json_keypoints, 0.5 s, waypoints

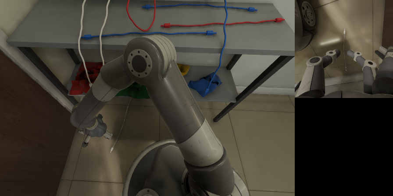R 119 507 333, 0 -1 -100, -2 100 -1, 20, tips 0 -23 175, 30 125 157, 0 20 178, -30 125 157. Base. Head 22 60. Camera 2 182 1145, 47 19 -86, 37 -93 0
{"arm": {"points": [119.0, 508.1, 452.8, 119.5, 487.6, 332.9, 118.6, 527.3, 332.7], "thumb": [0.0, -22.8, 175.4], "index": [30.3, 125.1, 156.7], "middle": [0.0, 20.2, 177.7], "ring": [-30.3, 124.7, 156.8]}, "base": [0.0, 0.0, 0.000], "head": [0.382, 1.044]}

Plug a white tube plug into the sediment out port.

{"arm": {"points": [119.5, 507.8, 329.0, 120.0, 487.1, 209.1, 119.1, 527.1, 208.9], "thumb": [0.0, -23.4, 175.5], "index": [30.3, 125.6, 156.2], "middle": [0.0, 20.6, 177.3], "ring": [-30.3, 125.2, 156.6]}, "base": [-0.1, 0.0, 0.000]}
